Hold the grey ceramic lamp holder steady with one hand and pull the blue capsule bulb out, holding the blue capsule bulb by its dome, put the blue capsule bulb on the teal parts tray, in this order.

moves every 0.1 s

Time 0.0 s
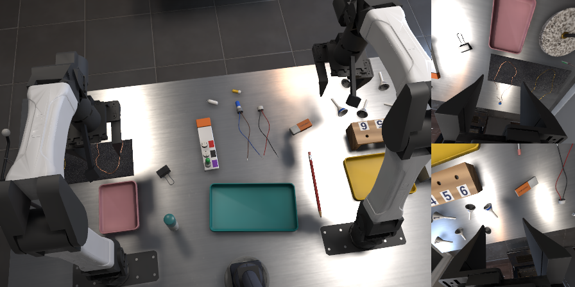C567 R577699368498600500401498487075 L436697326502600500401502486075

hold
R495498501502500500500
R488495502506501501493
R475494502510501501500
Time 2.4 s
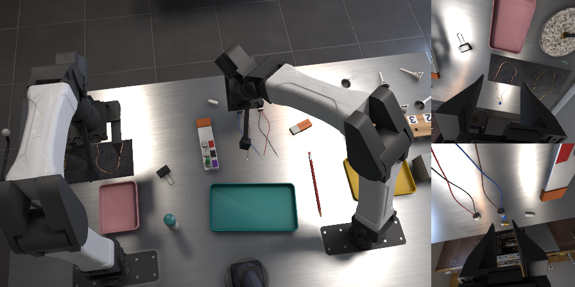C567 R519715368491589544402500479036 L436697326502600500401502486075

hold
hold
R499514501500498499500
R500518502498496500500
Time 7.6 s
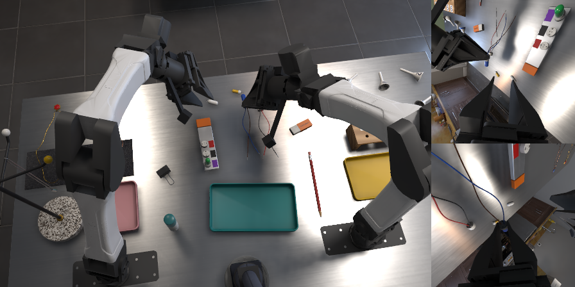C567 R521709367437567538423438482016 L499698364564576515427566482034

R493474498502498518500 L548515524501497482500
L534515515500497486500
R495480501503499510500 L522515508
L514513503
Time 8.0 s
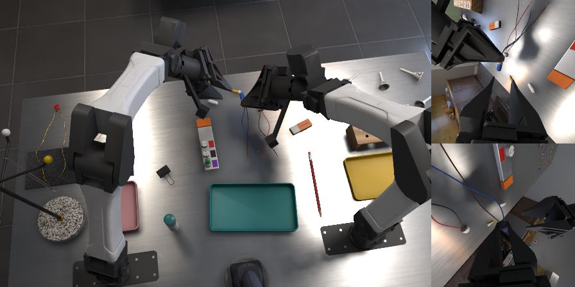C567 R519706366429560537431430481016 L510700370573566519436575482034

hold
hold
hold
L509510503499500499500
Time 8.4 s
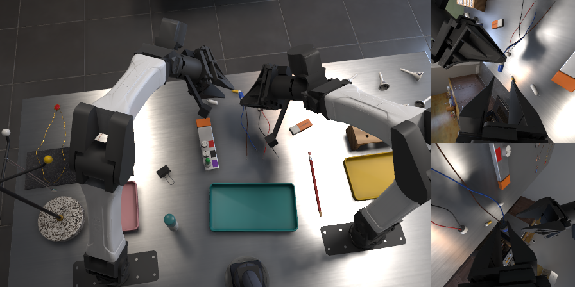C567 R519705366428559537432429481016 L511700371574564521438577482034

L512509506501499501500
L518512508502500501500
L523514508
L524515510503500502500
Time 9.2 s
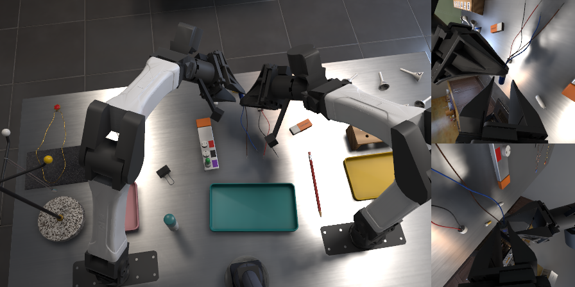C567 R519705366428559537432429481016 L518704370573565519437576484034

L505503512503498500500
hold
hold
L506505510503498501496
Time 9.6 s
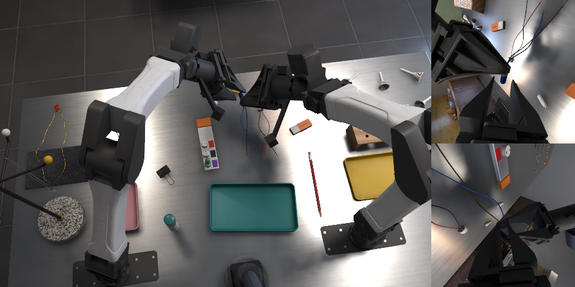C567 R519705366428559537432429481016 L519704371573565520437576484034

L508506510504498502484
L509507510
L509507509504498503500
hold
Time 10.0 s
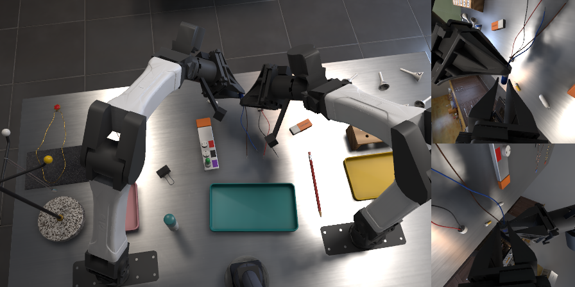C567 R519705366428559537432429481016 L520704372573565522436576486018

hold
L504505509
L504505509502499501491
L504504509502499500500
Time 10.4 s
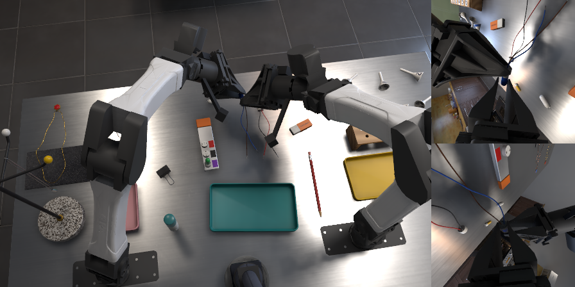C567 R519705366428559537432429481016 L520704372572566523435575486016

hold
L504504508502499500500
L504503507
L503502503501500500497
L501500499500500500500
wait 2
R500499493498498501500 L495501511503498501500
R500507486494497500500 L490501524506496502500
R500511480491496499500 L485500535510494502500
R501514474488495498500 L483498543513492503500
R502514473487495498500 L480496550516490503500
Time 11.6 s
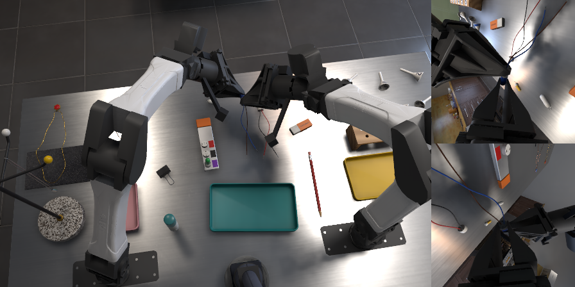C567 R519705366428559537432429481016 L519704373571566523435575486011

R503515472 L477494554517489503500
R503515470486494498500 L475493556518488503500
R503516468485494498500 L474492559519488504500
R503516466 L474492559519488504500
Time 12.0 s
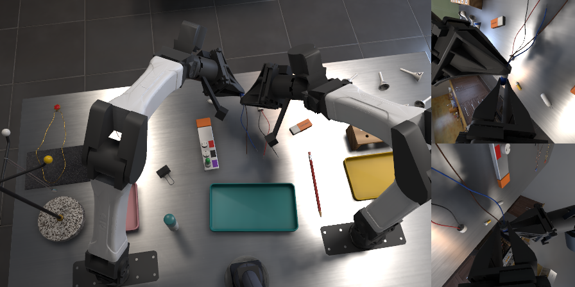C567 R519705366428559537432429480016 L519704374571566525435575486011

R503517465484494498500 L474492559520488504500
R503517465
hold
R500508481492496499500
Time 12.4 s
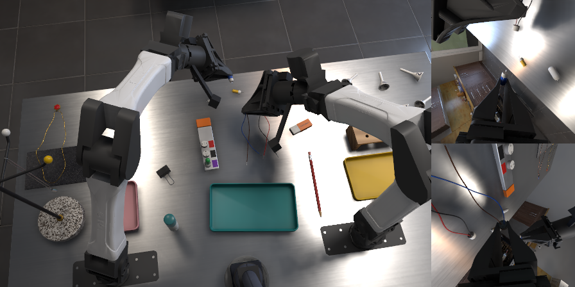C567 R520708361428563529432429485016 L512702386566564540435575489011

hold
hold
hold
R498507497499498495500 L495495500502501500500
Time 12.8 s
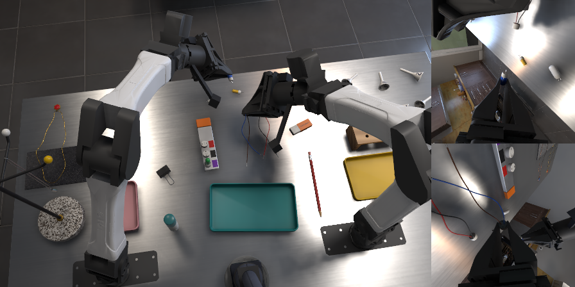C567 R520708360428563528432428486016 L512702386566564541434575489011

R498509506502498490500 L487489490500502500500
R497512512505498484500 L476485485499502499500
R497514519507499479500 L465482479499502499500
R499517519509499475500 L455479474
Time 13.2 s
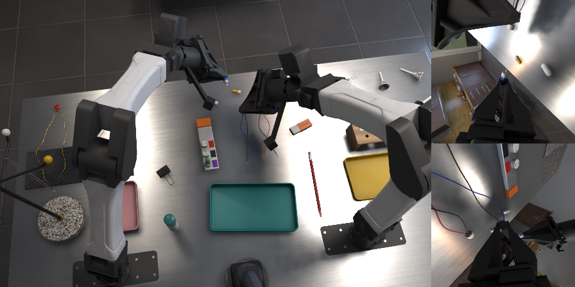C567 R518709363433568530426436481016 L506702384565564540434574488011

R502521515508499472500 L453475471
R504525512507499470500 L457475466
R506527511507500469500 L462478461501505500500
R508528510507500469500 L466484456500508505500
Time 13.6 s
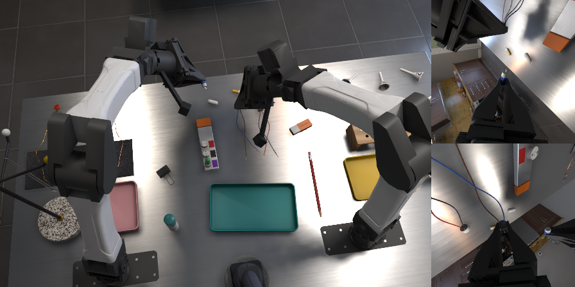C567 R516713367449578535414455476016 L493697378565564541434574488011

R510528509508500469500 L468490453499510511500
R511528509508500469500 L474493446499514514500
R511528508508500469500 L479494440498517516500
R511526507508500470500 L482497436497517517500
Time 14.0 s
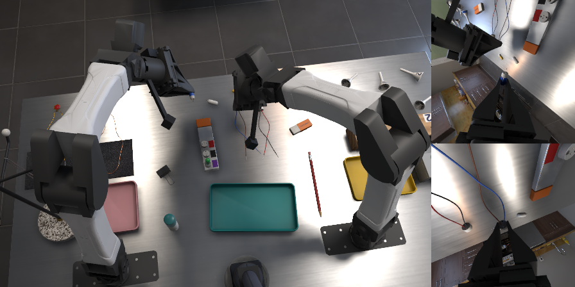C567 R516719369468585541406478473016 L487694366562570535426567496011

R511524506509500472500 L484499435497517518500
R507519508509500477500 L487501434497517519500
R504514510509500484500 L492503432496517519500
R504512509507500489500 L496505433497517519500
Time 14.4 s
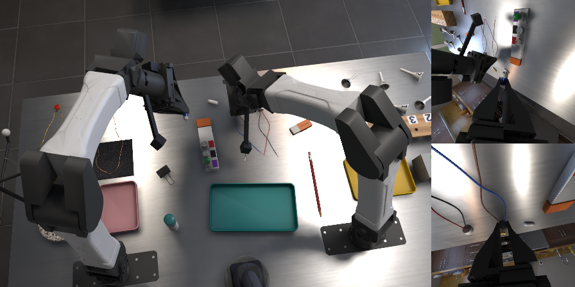C567 R516724370483586547404497472016 L485693351556579525418557507011

R505511506504500492515 L497507434497516519500
R505506502502501495500 L499510437497516520500
R505503498500501497500 L501512440497515520500
R504502497499501498500 L504513444497513519500
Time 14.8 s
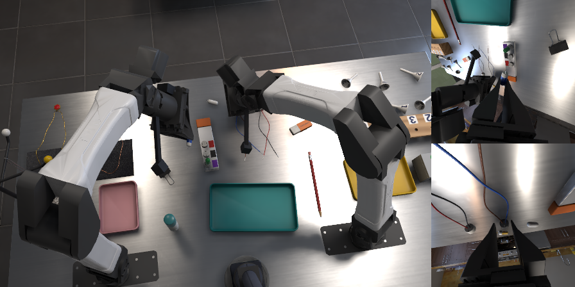C567 R517724371486586549404500472031 L488695335548587516413544520011

R504499497 L506515446497511519500
R503486498500500499500 L508520449496511520500
R503470500501500500500 L511523453495510521500
R508454501501499501500 L517524460496510520500
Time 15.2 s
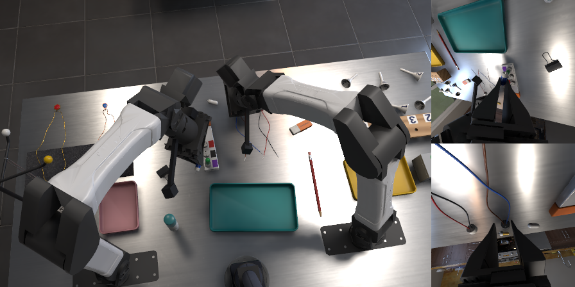C567 R518724370487587548404501473031 L494699321536593508411532532011

R514438502 L521523466498510520500
R528433501502498502500 L523526469498510520500
R544438499500498501500 L523528471498510521500
R557450498 L525526475500509520500
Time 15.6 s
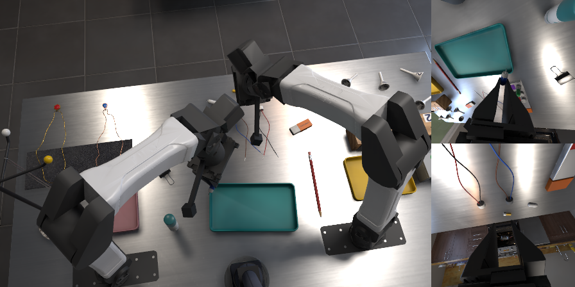C567 R525708372485585551404499473031 L502707310521598501412518545011

R563463497 L528523479501509518500
R564474495 L530522484502509517500
R566482493 L529523486502509516500
R565486493 L524522490501508515500
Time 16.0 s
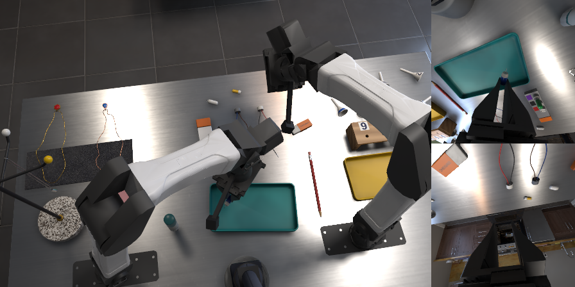C567 R543700375487585551403500476031 L512713304508600499417507555011

R562488494 L518519493501506513500
R555489494 L511513497501504510500
R546490493 L506508500502502508500
R533493492
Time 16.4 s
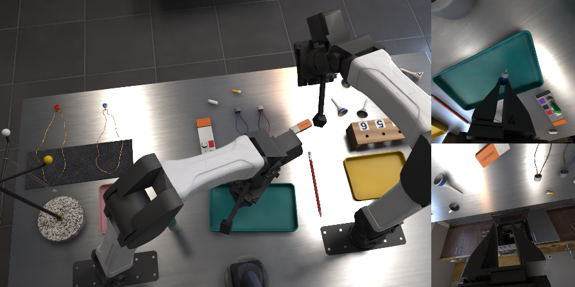C567 R560697377489586550403501476031 L517717302500600499420501560011

R521496491
hold
hold
hold
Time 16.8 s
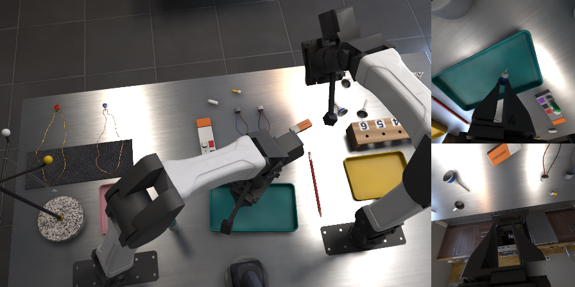C567 R563696377487586549404501473031 L516717302499600500420499560011

hold
L499512500500501502500
L499522499499503501500
L499529498498503501500
L499533496497503500500
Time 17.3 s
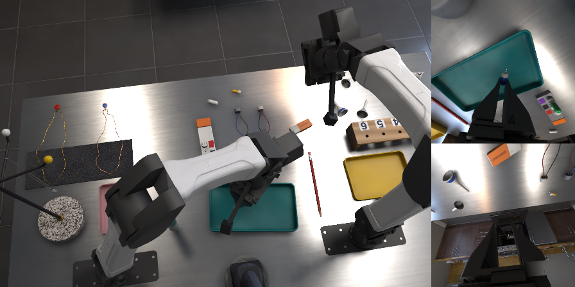C567 R562696377487586549404501472031 L517718302499600501420499561011

L500530496
L502523497
hold
hold
L503501498
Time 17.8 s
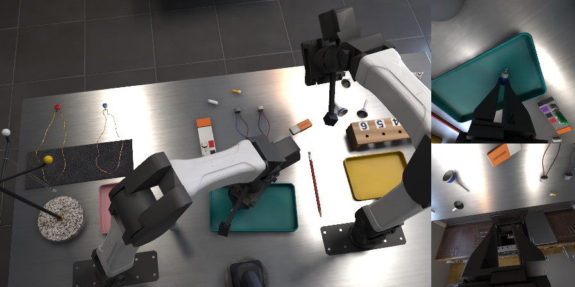C567 R562696377487586549404501472031 L516723302498600499421499561011

L502490498498501498507
L502486498499501498500
L503483498499501497503
L504477498
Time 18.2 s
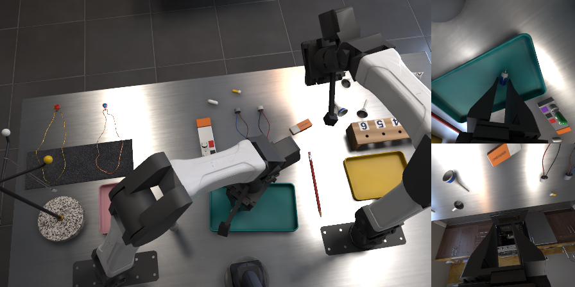C567 R562696377487586549404501472031 L515723301497600498421499561020

L504469499500501496506
L501454499
L497440500501501495506
L490429501
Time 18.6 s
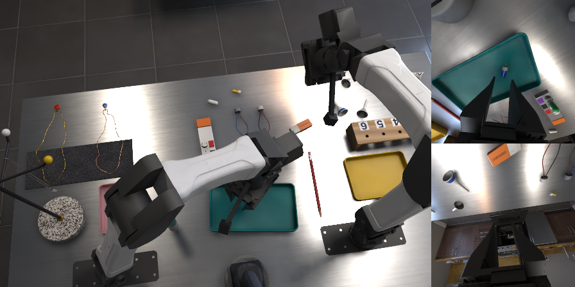C567 R563696377487586549404501472031 L516715302499600499421500561032

L483425502500501497503
L475431505500501499500
L468442506
L468458505499501503500
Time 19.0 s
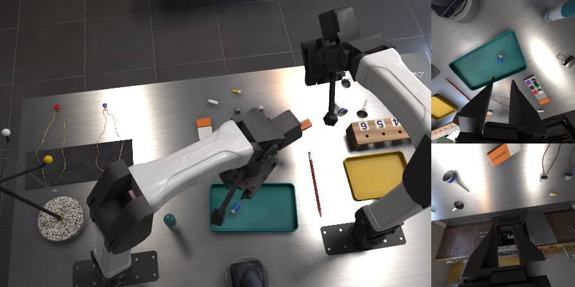C567 R563696377487586549404501472031 L512698305503600501420501560035

L473471503
hold
hold
L494487501
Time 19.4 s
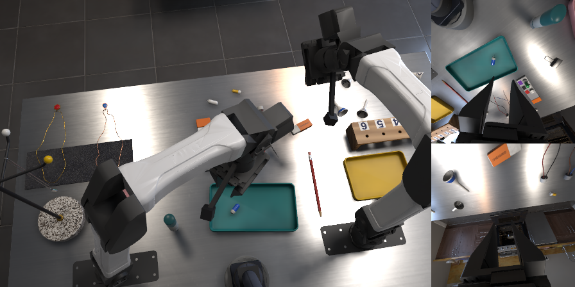C567 R563696377487586549404501472031 L507695305499600499421500561035

L496487502502501499500
hold
hold
hold
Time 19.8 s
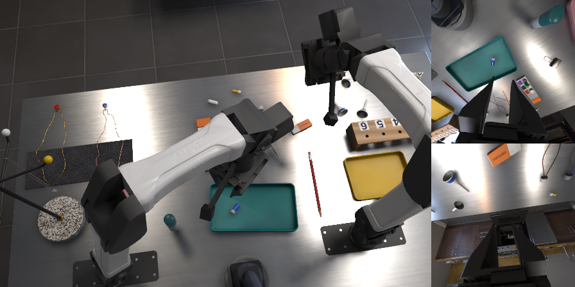C567 R563696377487586549404501472031 L507695305498600499421499561035

hold
hold
hold
hold
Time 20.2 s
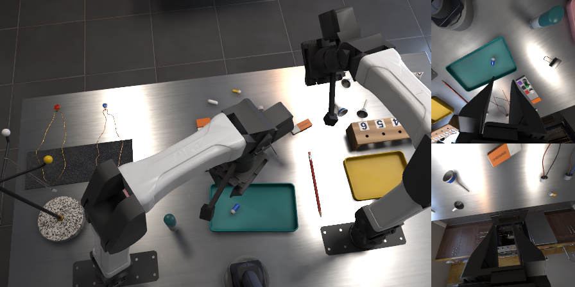C567 R563696377487586549404501472031 L507695305498600499421499561035

hold
hold
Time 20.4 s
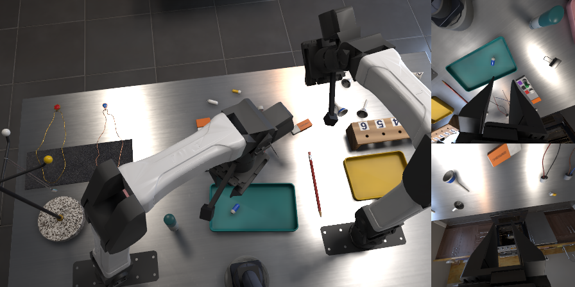C567 R563696377487586549404501472031 L507695305498600499421499561035

hold
hold
hold
hold
hold
hold
hold
hold
hold
R503498491
done
